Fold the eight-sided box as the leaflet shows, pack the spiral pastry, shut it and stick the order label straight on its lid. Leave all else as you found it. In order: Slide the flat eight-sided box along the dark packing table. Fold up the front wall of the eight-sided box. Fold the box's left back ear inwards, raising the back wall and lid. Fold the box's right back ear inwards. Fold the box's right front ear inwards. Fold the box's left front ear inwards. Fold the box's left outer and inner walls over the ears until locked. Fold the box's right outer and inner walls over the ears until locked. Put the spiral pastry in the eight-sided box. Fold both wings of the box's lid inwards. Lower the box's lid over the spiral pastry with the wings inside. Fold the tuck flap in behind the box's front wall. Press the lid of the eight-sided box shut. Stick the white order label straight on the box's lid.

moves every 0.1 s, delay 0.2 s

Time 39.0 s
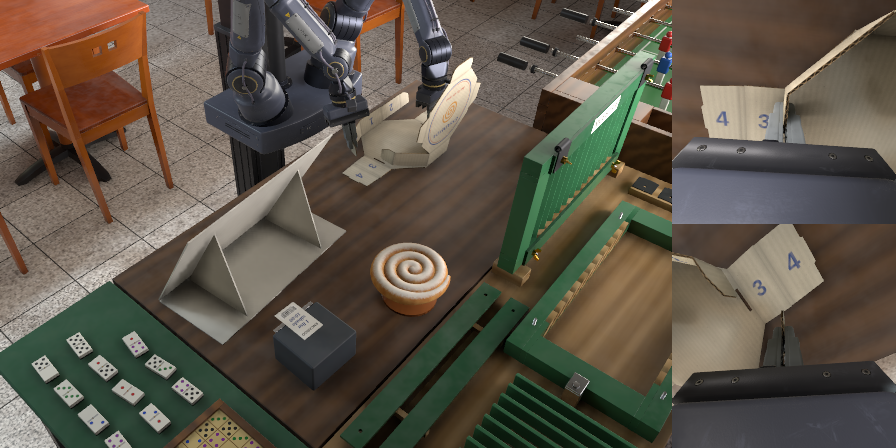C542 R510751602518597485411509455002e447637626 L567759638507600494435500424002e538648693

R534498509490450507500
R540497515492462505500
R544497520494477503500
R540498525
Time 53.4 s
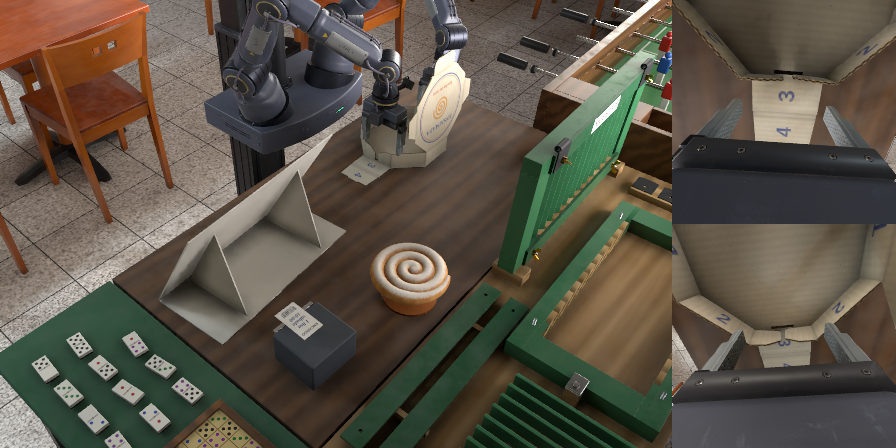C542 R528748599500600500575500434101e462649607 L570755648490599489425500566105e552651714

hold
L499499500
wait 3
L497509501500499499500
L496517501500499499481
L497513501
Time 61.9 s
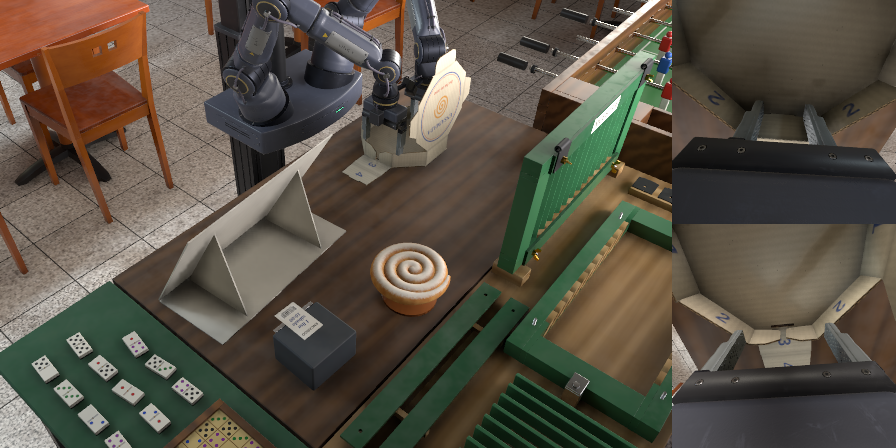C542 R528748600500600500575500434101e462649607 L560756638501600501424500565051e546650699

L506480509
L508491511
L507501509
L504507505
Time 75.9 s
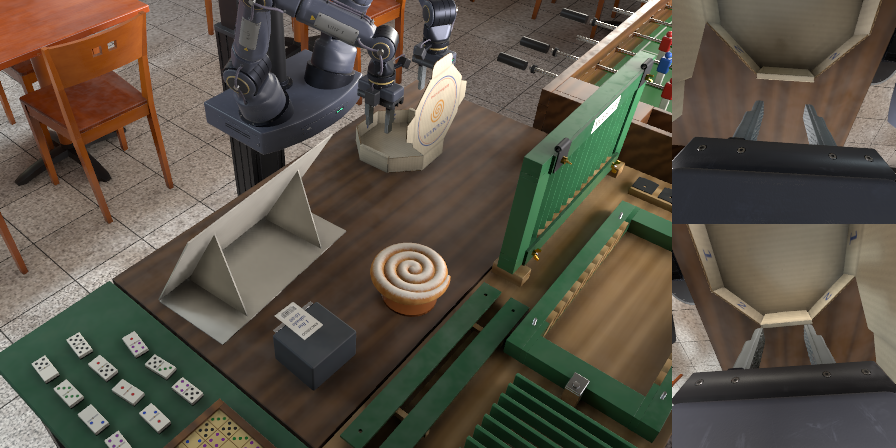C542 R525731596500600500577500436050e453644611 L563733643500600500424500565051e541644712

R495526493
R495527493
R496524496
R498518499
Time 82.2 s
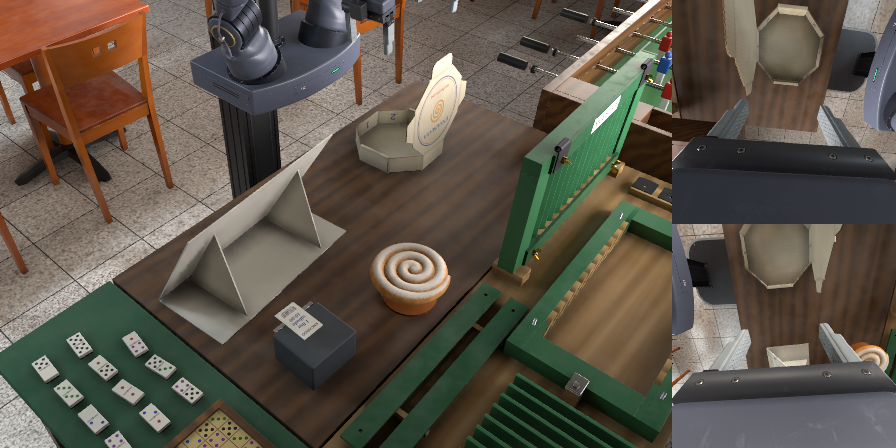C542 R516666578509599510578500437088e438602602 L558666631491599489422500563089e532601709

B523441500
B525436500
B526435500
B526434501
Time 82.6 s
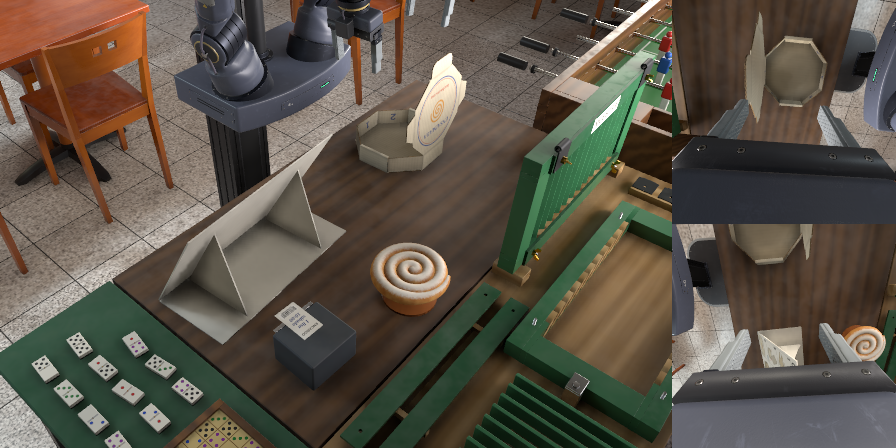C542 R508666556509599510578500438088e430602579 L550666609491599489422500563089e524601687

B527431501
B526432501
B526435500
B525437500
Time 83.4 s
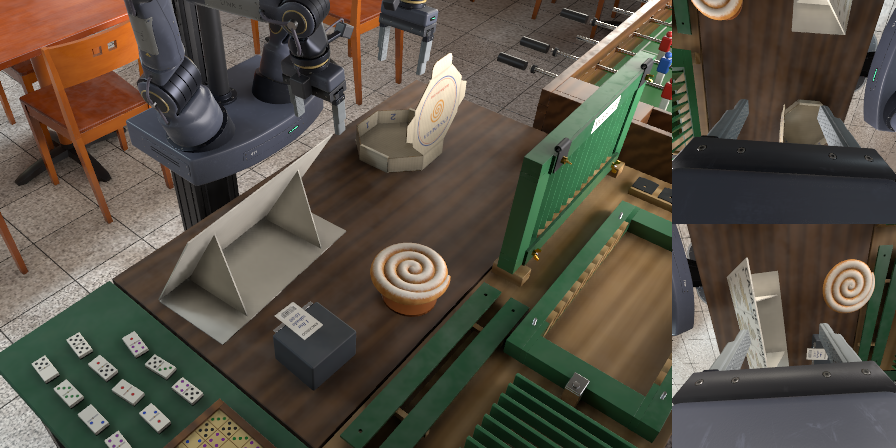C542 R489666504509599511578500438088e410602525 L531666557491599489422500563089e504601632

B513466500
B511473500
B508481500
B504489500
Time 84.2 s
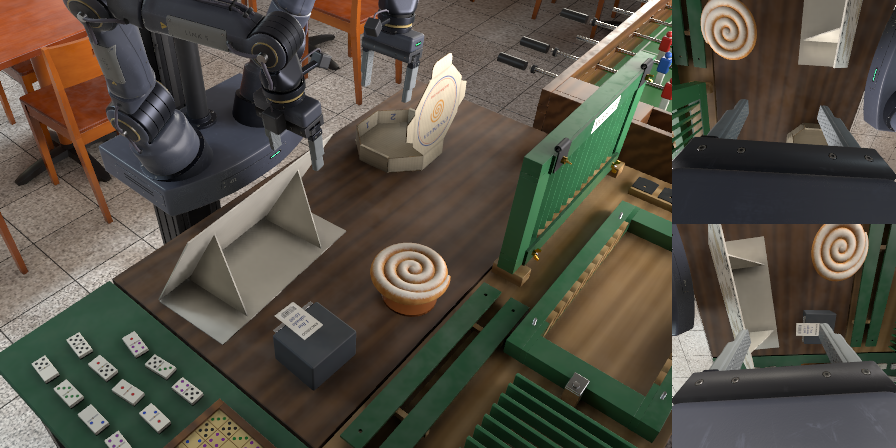C542 R480666477509599511578500438088e402602501 L522666530492599489422500563089e495601609

hold
hold
hold
R507509497 L506509495
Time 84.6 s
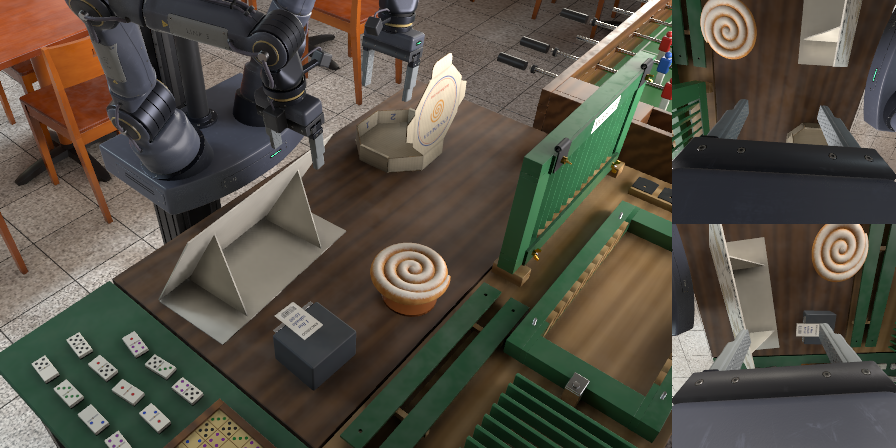C542 R480666477509599511578500438088e402602501 L522666530491599489422500563089e496601609

R515520491501501499500 L513520487499501501500
R526533484502501498500 L522533477498501502500
R533541481503501498500 L528542471497501502500
R537546480503501498500 L531546468497501502500
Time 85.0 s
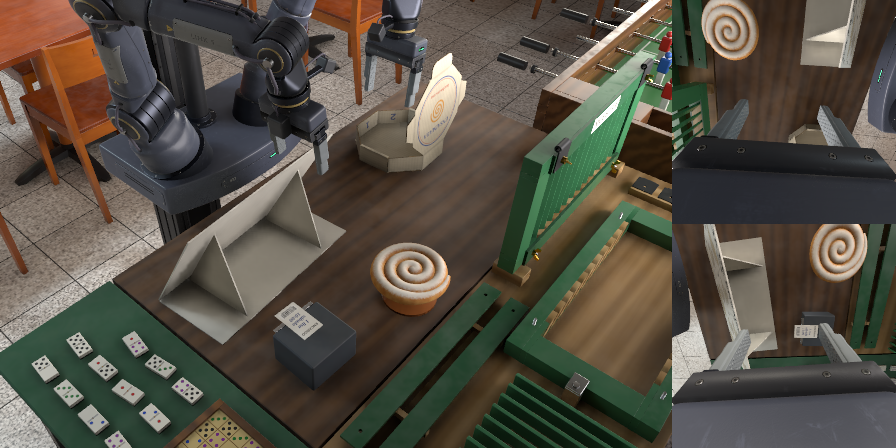C542 R483670476509599511578500438088e405603499 L524669528491599489422500563089e498603606

R536546479502502497500 L531546469497501502500
R536545479502502497500 L531546469497501502500
R536543479502501497500 L530544469497501502500
R538544478502501497500 L533544467497501502500
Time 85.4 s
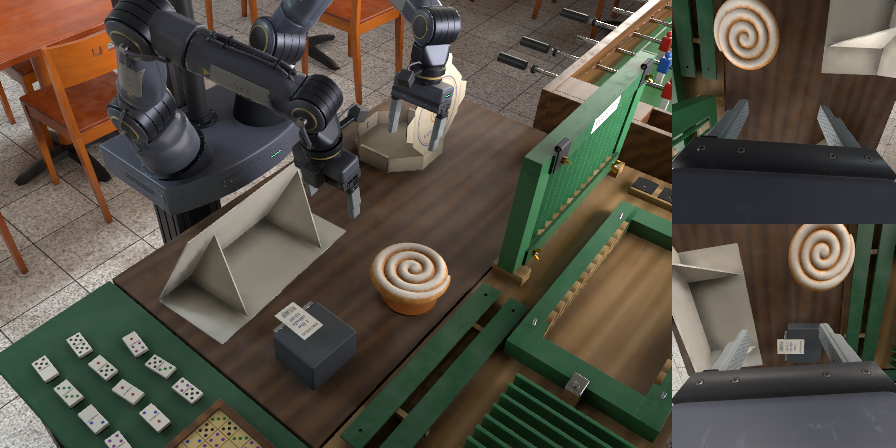C542 R498689467512598515577500436088e421612490 L537688515487598485423499564089e509612592

R538544478503501497500 L533543467497501501500
R528549485504501497500 L523549475496501502500
R515554493504501496500 L510555484494500503500
R505547501504501495500 L501549493494500504500
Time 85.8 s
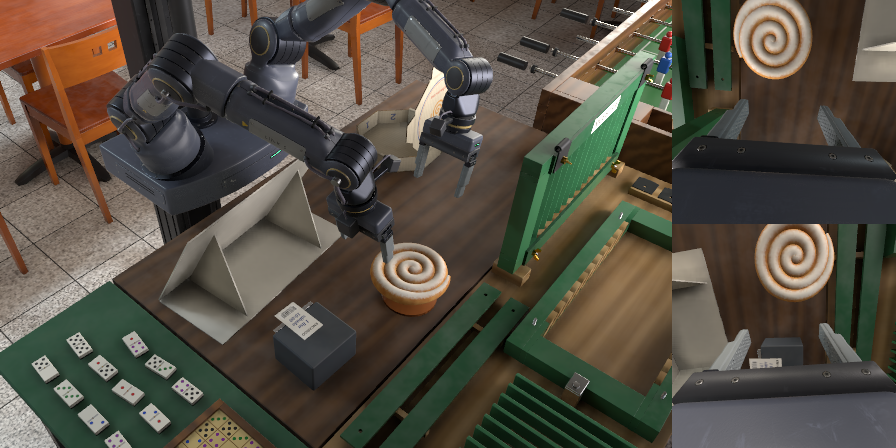C542 R513707458516597519576500435088e436629482 L551707501484597482424499566089e520629577

R502538504504500495500 L497539498495500504500
R501521503503500496500 L498522499496500502500
hold
L499499501
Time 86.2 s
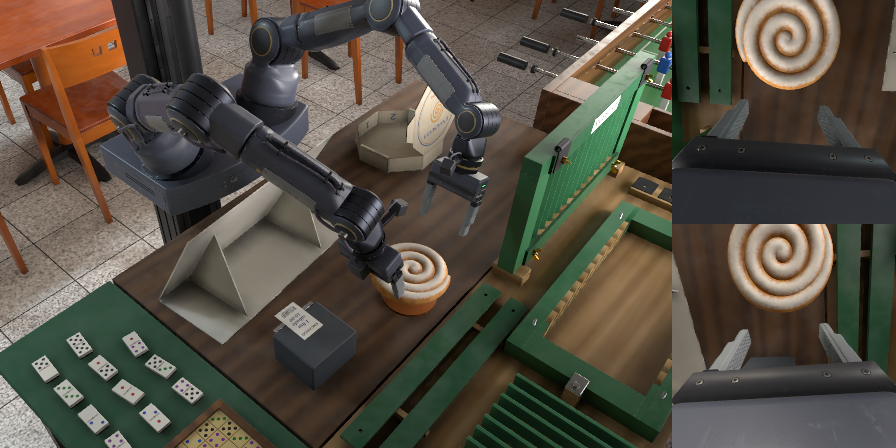C542 R518726456520595524575501434088e441641475 L553725497479595476425499566089e527643573

R499499501
R500502501 L499501501
R500513502501500499500 L498512499499500502500
R500525503503500498500 L497525498497500503500
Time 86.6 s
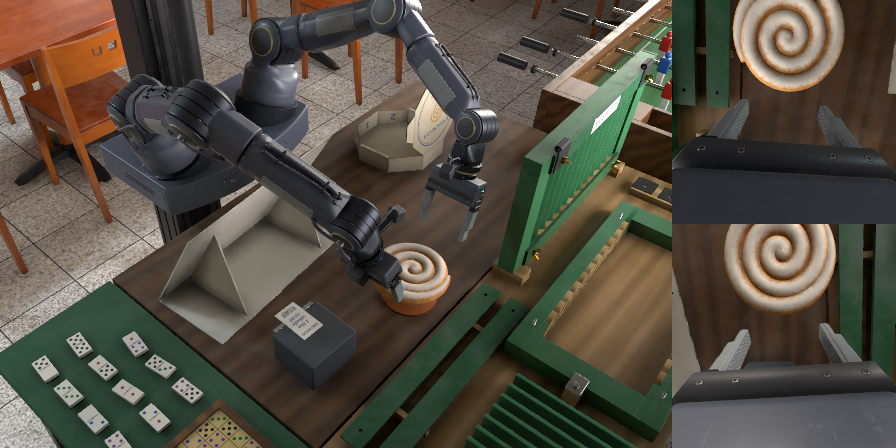C542 R518729457523594526575500434088e440642475 L553729497478594474425501566089e527644574

R501535503504500496500 L496535497496500504500
R502538504505500496496 L496539497495500504496
R503534505503500497500 L495534496
R505526507501500498488 L494527496498500501488
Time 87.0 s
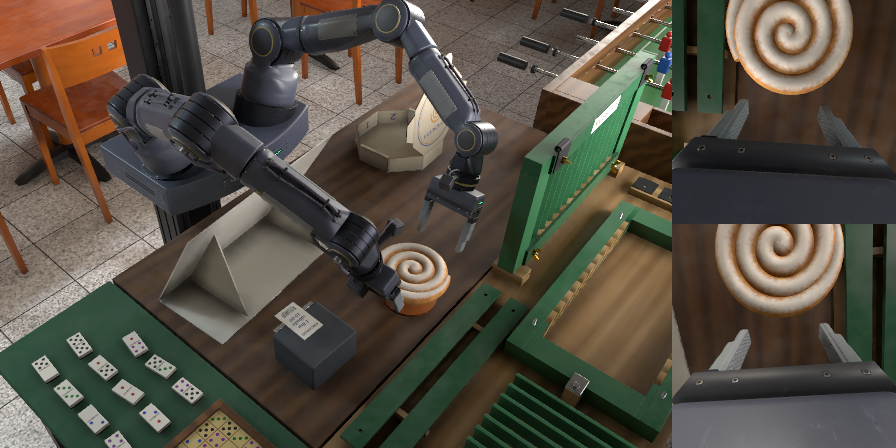C542 R519739457525592529575500434088e441648472 L552739496474592471425500566089e530650573

R506514508 L492513493
R506505509500500500487 L492505493500500500491
R506500509 L492500492
R505499508 L493499494
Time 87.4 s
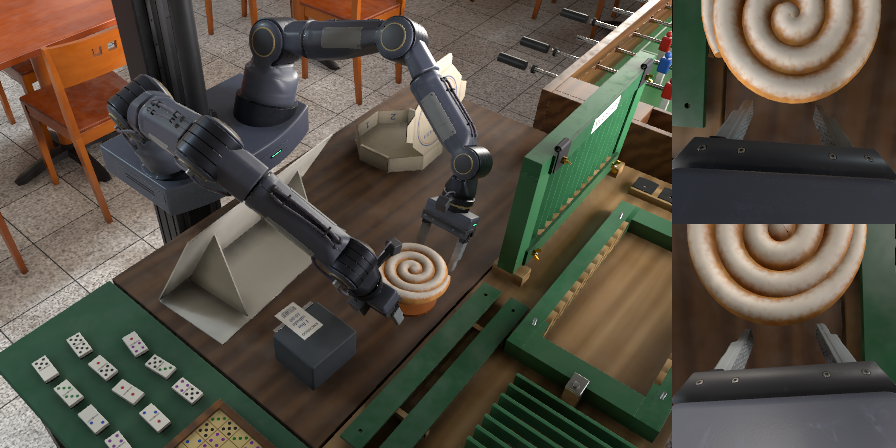C542 R521750460528590532575500434075e443657470 L550750493472590468425500566077e532658572

R504499507 L494499495
R503497506 L495497496
R502491504 L497491497
R500484501 L498483499
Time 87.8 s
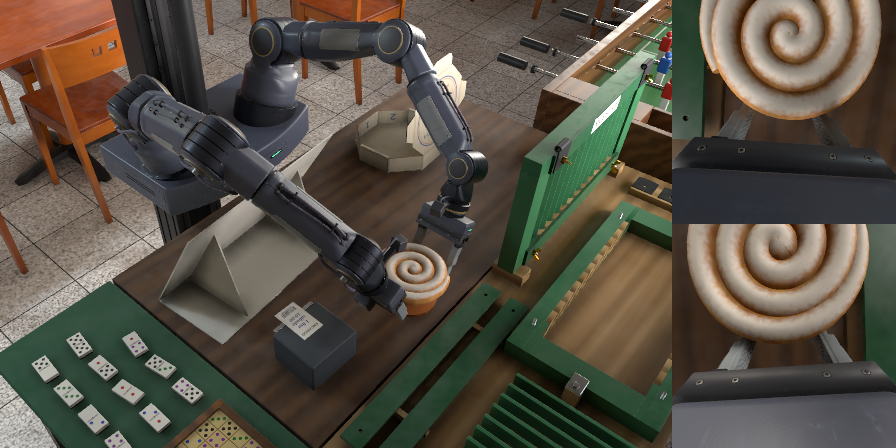C542 R523751463528591532576500434074e445657471 L547751490472591468425500566074e531659569

R499477501 L498476501
R499472501 L498473501
R500473501 L499474501
R500479501 L499479501
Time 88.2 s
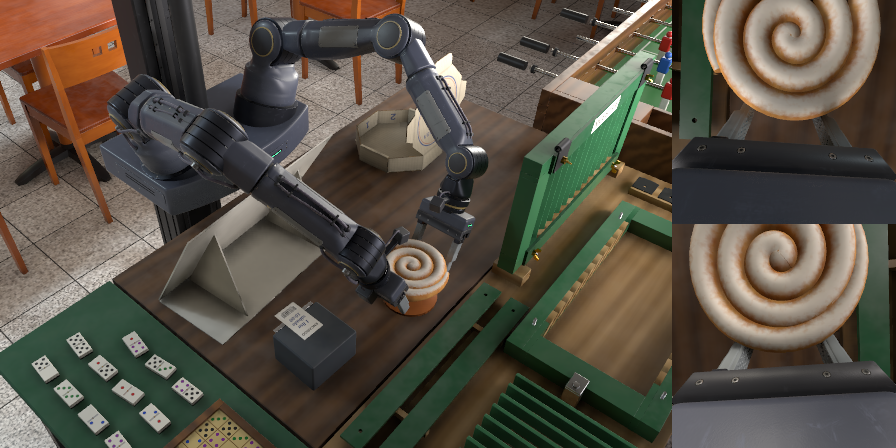C542 R524747463528591532576500434074e444653472 L547746489472591468425500566074e530655570

R500489501 L499488501
hold
R499499501 L499499500
hold
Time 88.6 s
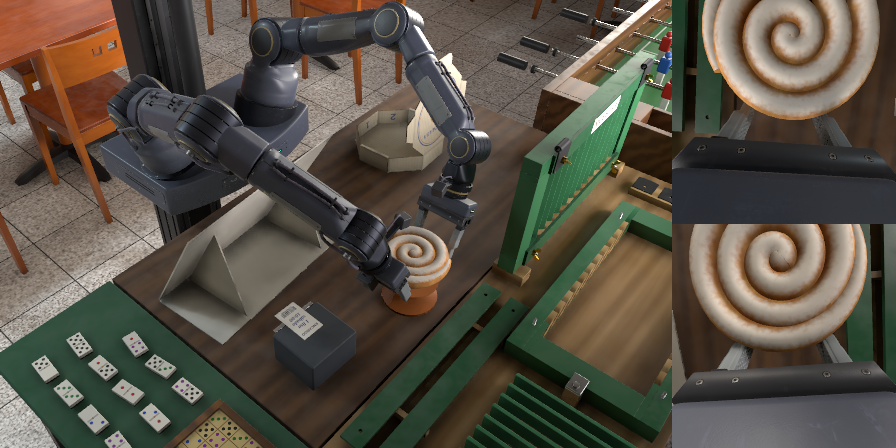C542 R524737463528591532576500435074e443648473 L547737490472591468425500566074e529650571

R499497501 L499498501
R498491502 L497491502
R496482504 L496482503
R494470507 L493470506
R491459510 L491460510
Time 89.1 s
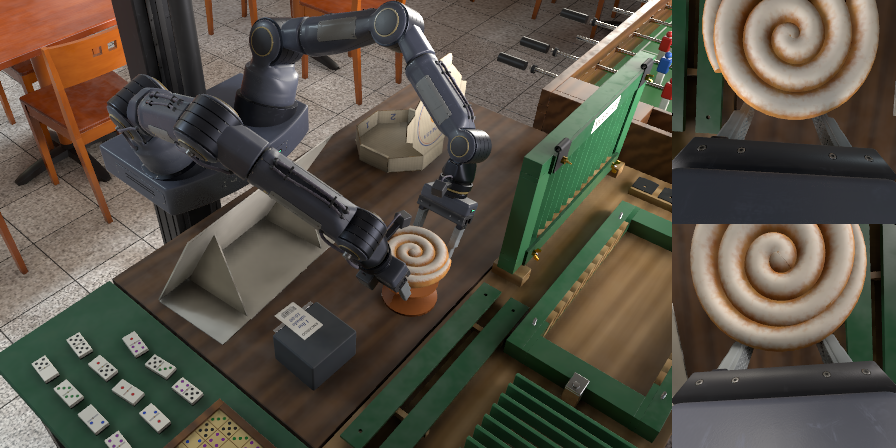C542 R524736463528591532576500435074e442648473 L547736490472591468425500566074e529649571

R489451515 L488451515500499500500
R488445519 L486446520
R486445525 L485445525
R484446529 L484446529
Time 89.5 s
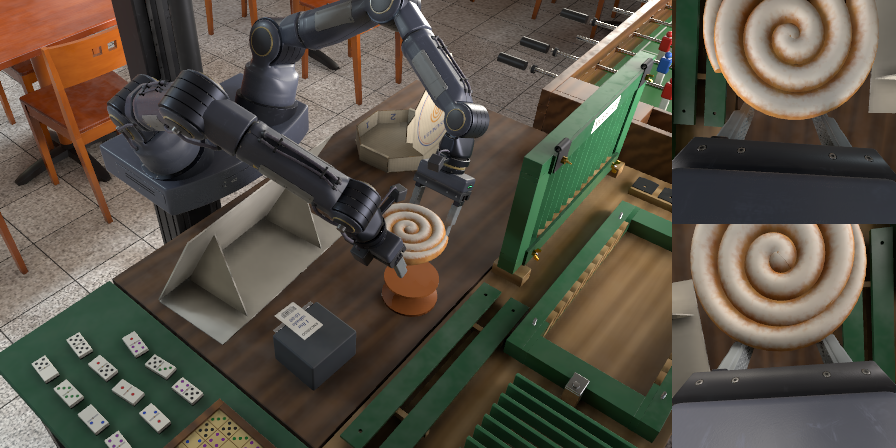C542 R520720467528591532576500434074e437636476 L543720493472591468424500565074e526637577

R482452535 L481452535
R480458540500499500500 L479458540
R478465546e476469525 L477466545500500500500
R476471551 L476472550
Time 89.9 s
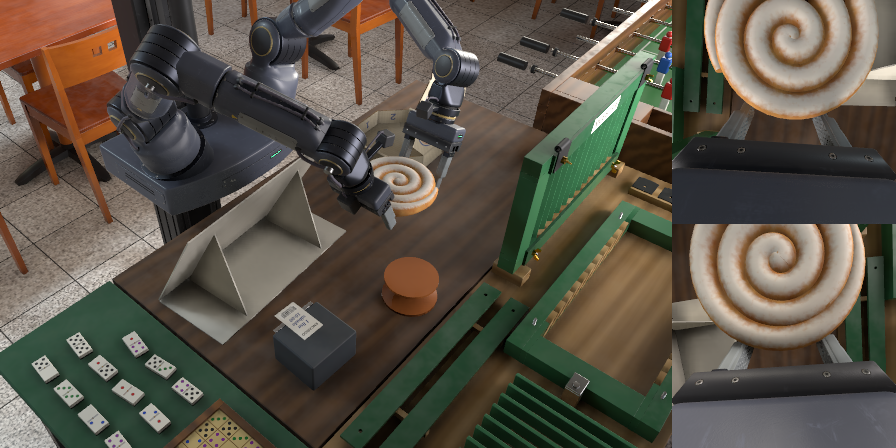C542 R514699478528591532576500434074e427620483 L537699505473591468424500565074e519621591

R476478553 L476479553
R477481555 L477482555
R480485556 L479485556
R484488558 L483488558
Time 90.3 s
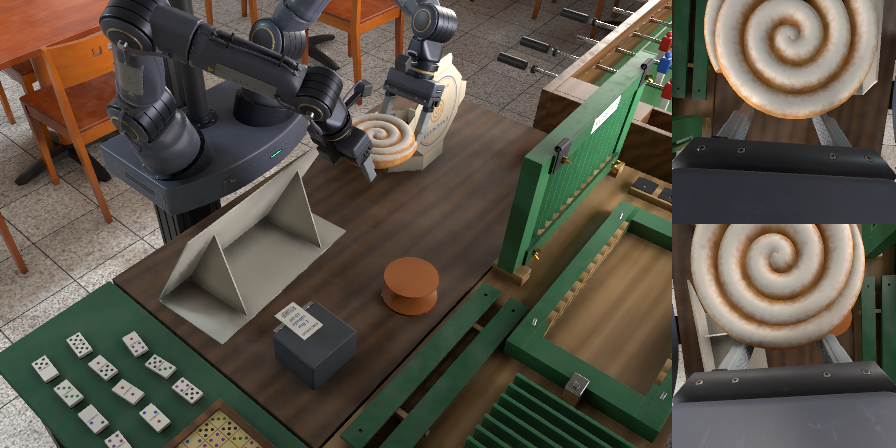C542 R505687498528591532576499435074e415608494 L527687525473591467424501565074e508608610

R491492559500499501500 L490492559501500500500
R497496560 L497497560
R503501560 L503501560
R506504561 L506505560500499500500
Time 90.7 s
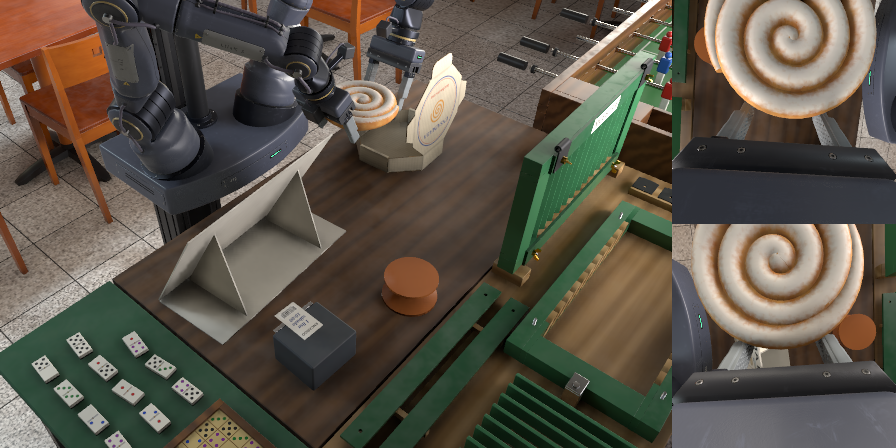C542 R498682522528591532576499435074e408602502 L521682549473591467424501565074e492601627

R509507560 L508508560
R510509559501499499500 L510510559
R512511558 L511512558
R512513558 L512514559
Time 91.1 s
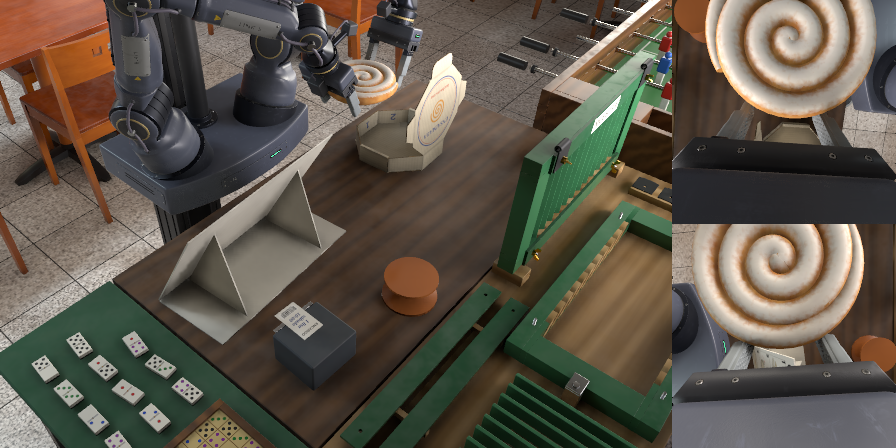C542 R500683548527591532576500435074e415601509 L523683574473591467423501564075e479599634

R513516558500499500500 L513517558
R514519556 L514521557
R516525552 L516527553
R518531548 L518533548501499500500
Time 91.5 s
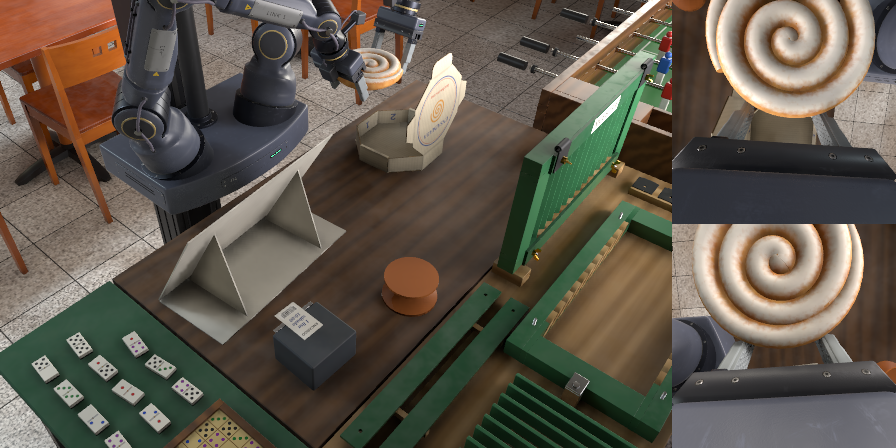C542 R506689572527591532577500436074e428602519 L528689598473590467423501564075e477598634

R520539540 L520540541
R522544533501499499500 L522547534
R522548525 L522551526
R521549520 L521552521
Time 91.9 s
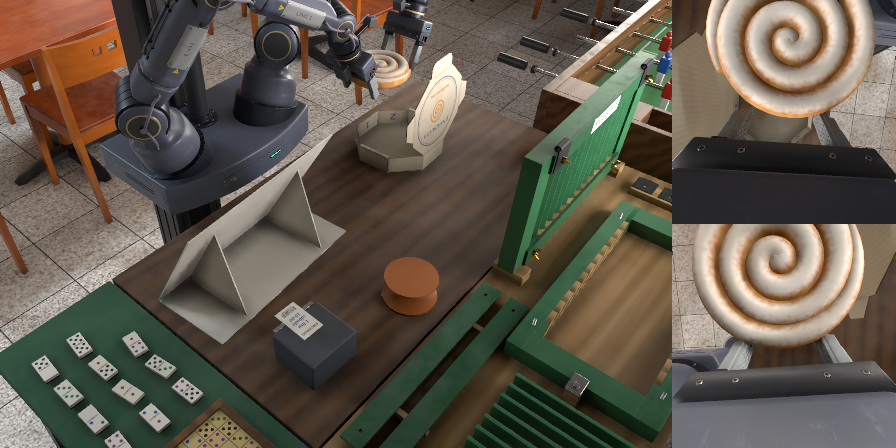C542 R514703592526591532577500436074e443609533 L536702618473590467423500563075e489602634

R519548516 L519550517
R516540511 L517542512
R512531506 L512533508
R508519503 L508522505
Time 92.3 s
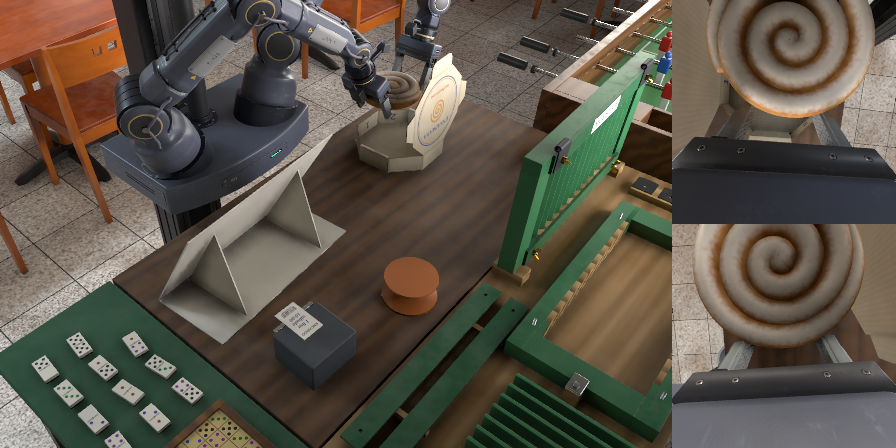C542 R523723601526591533578500437074e458623543 L545723628473590467422500563074e508612635

R503509501 L503512503
R500503500
hold
hold
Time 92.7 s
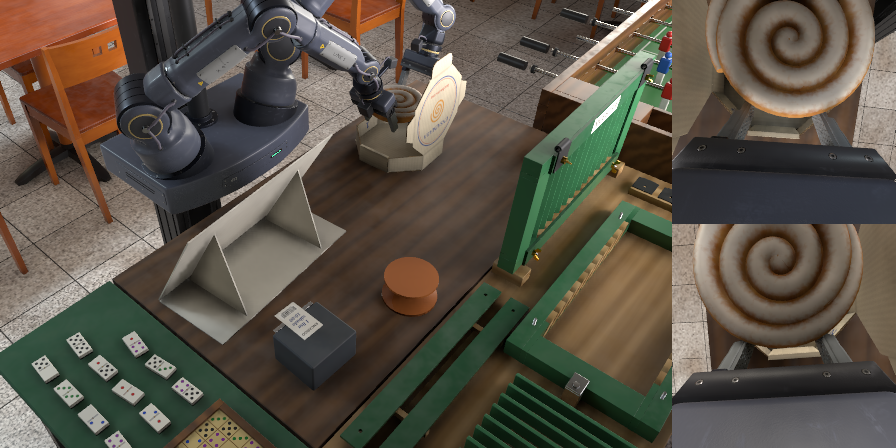C542 R527733603526591533578500437074e463630546 L549733630473590467422500563074e516619637

hold
hold
R498498500
R498497499 L499499500
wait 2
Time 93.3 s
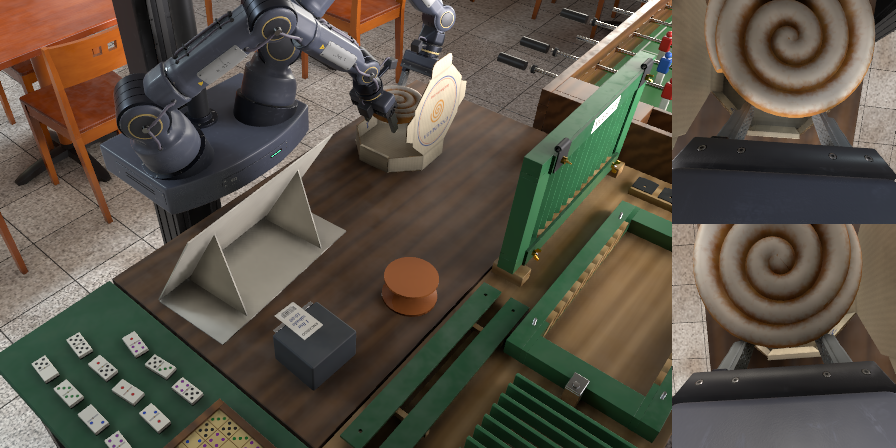C542 R527733603527591533578500437074e463630546 L549733630473591467422500563074e516619637

hold
R500508499499499501500 L501507499501500499500
R502517498498499501500 L503517498502500498500
R504529497497500502500 L505528497503500497500
R505534497496501503500 L505534497504500497500
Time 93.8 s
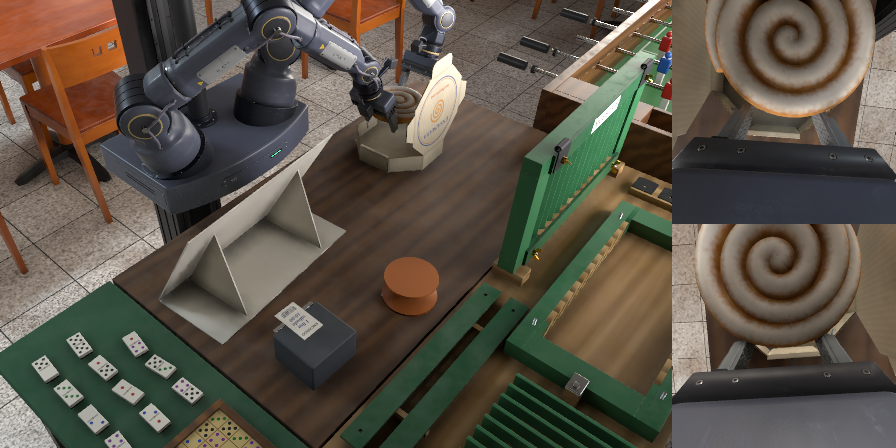C542 R527733603527591533578500437074e464631546 L549734630474591467422500563074e516620637

R503531498496501503500 L503532497503500497500
R502523499497500502500 L501525497502500498500
R500517500 L498518498
R500515500 L498515498501500499500
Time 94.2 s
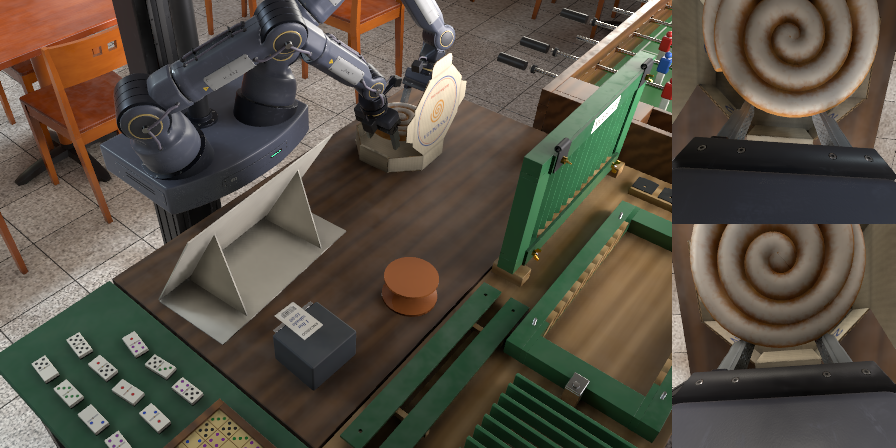C542 R529747601522594527578500437074e469640550 L552747629477593472422500563075e523627637

R500514501 L498515499501500499500
R499513501499500501500 L497514499502500498500
R499509500496500503500 L498511500504500497500
R498505498493500504500 L499506501506500495500
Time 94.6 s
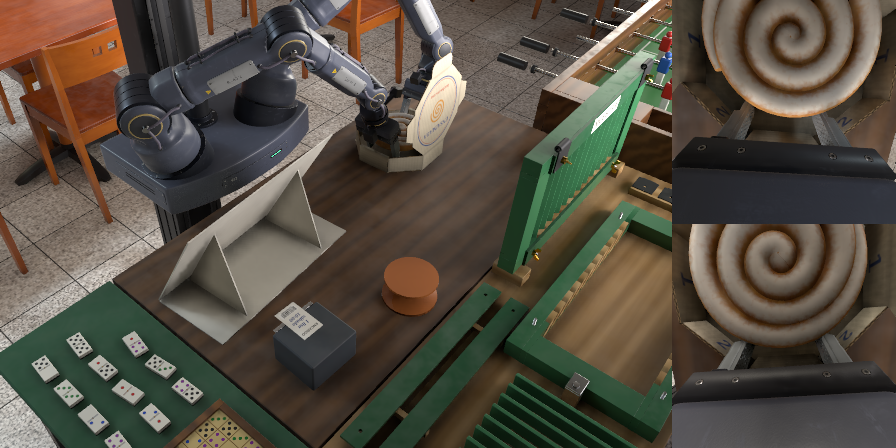C542 R529755601521594526578500437074e471645551 L552755629479594474422500563075e526631637

R497501497492500506500 L500502502508500494500
R496500497491500507500 L501500503509500493500
R496499496491500507500 L502500504509500492500
R495500496491500507500 L502500504509500492500
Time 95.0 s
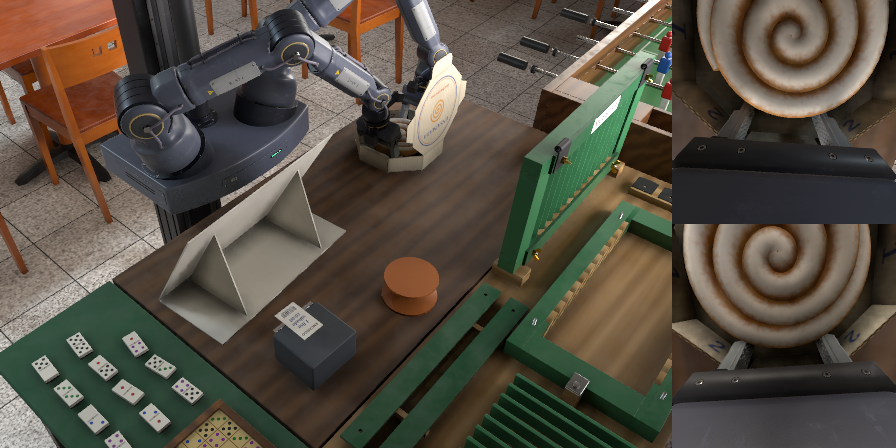C542 R529758600515597518578500437074e471649556 L552758630485597481422500563074e527631634

R495500496491500506500 L502500505509500493500
R495497496492500506500 L503497504508500494500
R496485496495500504500 L502485504505500495500e494488485
R497471497497500502500 L501471503503500497500e485479489
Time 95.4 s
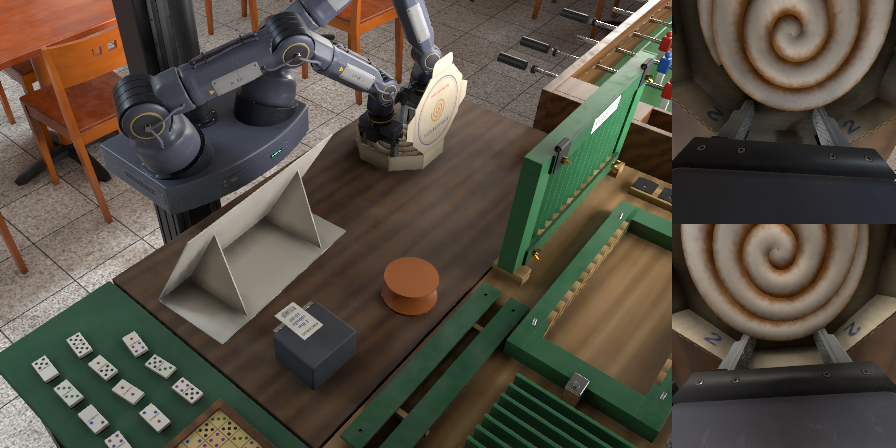C542 R527758599504600505578500437074e471653561 L554759631495600494422500563074e526628629

R496456497 L501456503
R494448497 L500448504
R490443499e484463496 L498443508
R486445502 L494445512
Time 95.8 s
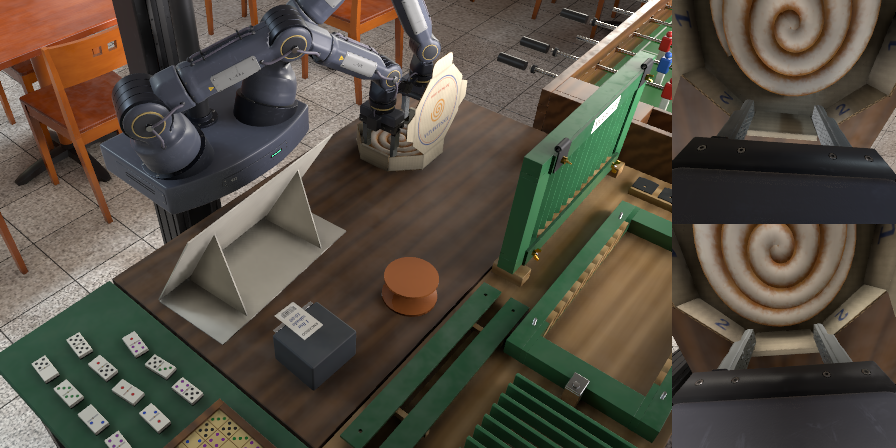C542 R526748597500600500578500437074e469648562 L555748633500600500422500563074e520619624

R483454505 L492454514
R484465504 L491465514
R489482502 L494482508
R496493501
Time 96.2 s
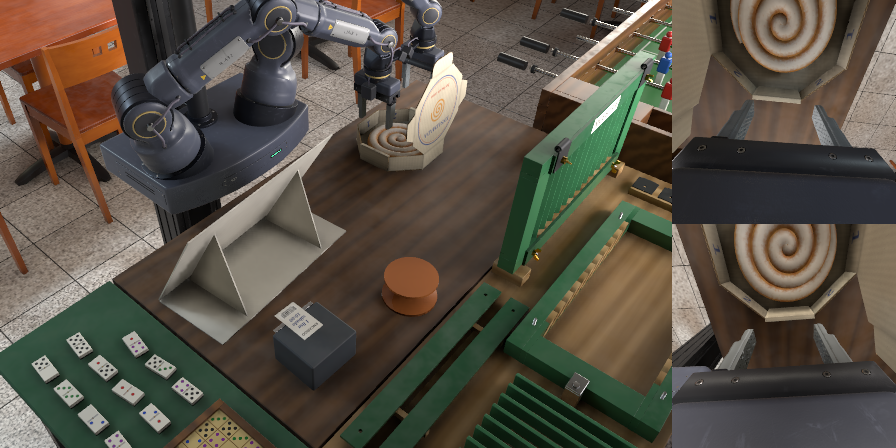C542 R521726598501600500578499437074e461632560 L553726637500600500422501563074e504607627

hold
hold
hold
hold
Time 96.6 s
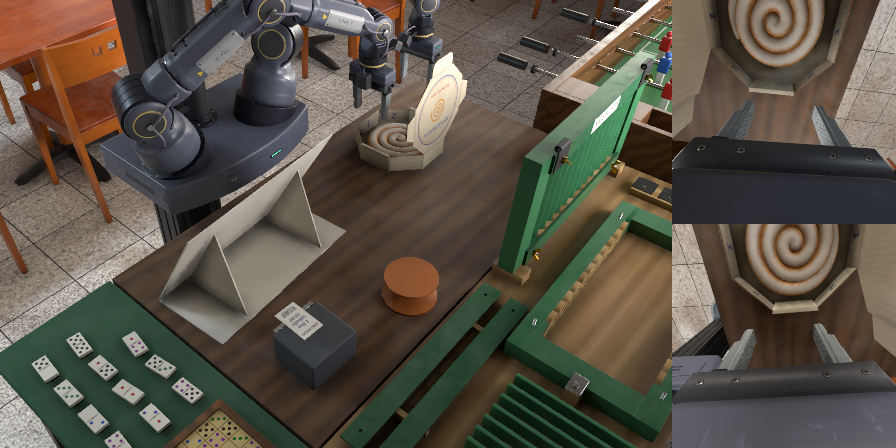C542 R519721599500600500578500437074e459629559 L552722639500600500422500563074e500605628

hold
R498500499 L498498500
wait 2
R499499500
L499499499
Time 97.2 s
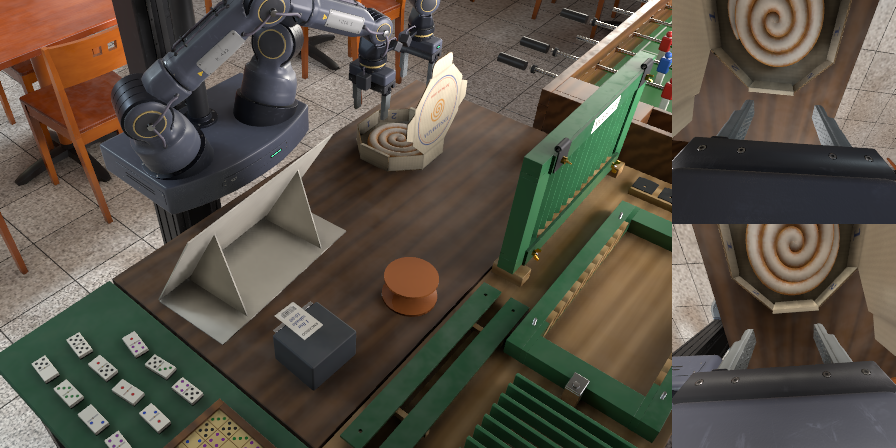C542 R519722598500600500578500438074e459629559 L552722639500600500422500563074e500605628

B499503501
B497511505
B493524510
B489536514
B486547518
